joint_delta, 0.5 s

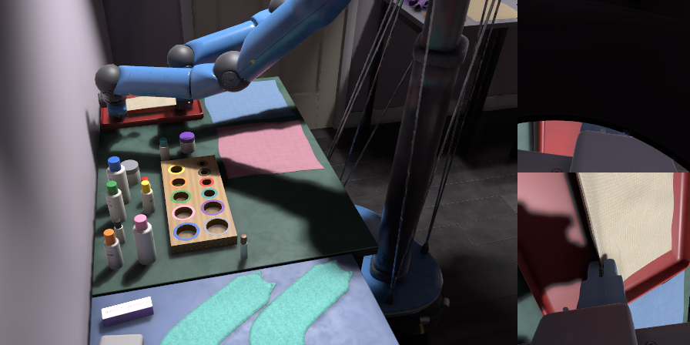R joints -47 53 26 -30 -87 14, 569 147 829, 30 -41 -86, 51 -69 50, 2. L joints 16 39 50 38 -76 15, 718 261 830, 39 -52 -76, 45 -62 64, 2. Torso joints 637. Base. Camera -160 1284 1565, 31 -74 -60, -92 -39 1

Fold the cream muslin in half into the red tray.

R499502493500503504498 L502502493501504495498 B500500500
